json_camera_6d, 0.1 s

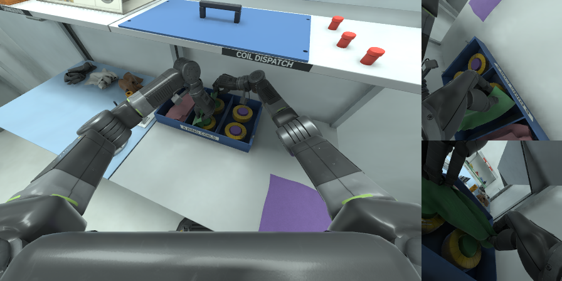R 31 -250 738, -38 16 91, -85 -45 -27, 0, tips 14 44 124, 22 53 126, 3 51 125, -12 47 122, -28 49 110. L -45 -104 639, -28 33 90, -88 -46 -10, 0, tips 16 -38 125, 22 -52 126, 4 -47 126, -12 -47 121, -28 -49 109. Base. Head 0 54. Camera 575, 0 -55 -84
{"right": {"position": [0.031, -0.250, 0.738], "rotation": [-0.367, 0.879, -0.305, -0.850, -0.450, -0.272], "gripper": 0.000, "thumb": [0.014, 0.044, 0.124], "index": [0.022, 0.053, 0.126], "middle": [0.003, 0.051, 0.125], "ring": [-0.012, 0.047, 0.122], "little": [-0.028, 0.049, 0.110]}, "left": {"position": [-0.045, -0.104, 0.639], "rotation": [-0.380, 0.826, -0.417, -0.883, -0.458, -0.103], "gripper": 0.000, "thumb": [0.016, -0.038, 0.125], "index": [0.022, -0.052, 0.126], "middle": [0.004, -0.047, 0.126], "ring": [-0.012, -0.047, 0.121], "little": [-0.028, -0.049, 0.109]}, "base": [0.000, 0.000, 0.000], "head": [0.000, 0.948]}

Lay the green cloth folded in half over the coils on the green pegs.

{"right": {"position": [0.040, -0.241, 0.746], "rotation": [-0.372, 0.872, -0.318, -0.834, -0.464, -0.298], "gripper": 0.000, "thumb": [0.024, 0.093, 0.085], "index": [0.017, 0.019, 0.106], "middle": [0.005, 0.034, 0.116], "ring": [-0.012, 0.046, 0.122], "little": [-0.028, 0.049, 0.110]}, "left": {"position": [-0.035, -0.093, 0.647], "rotation": [-0.379, 0.821, -0.427, -0.860, -0.483, -0.165], "gripper": 0.000, "thumb": [0.025, -0.092, 0.086], "index": [0.017, -0.017, 0.106], "middle": [0.006, -0.032, 0.116], "ring": [-0.012, -0.047, 0.121], "little": [-0.028, -0.050, 0.109]}, "base": [0.000, 0.000, 0.000], "head": [-0.001, 0.948]}
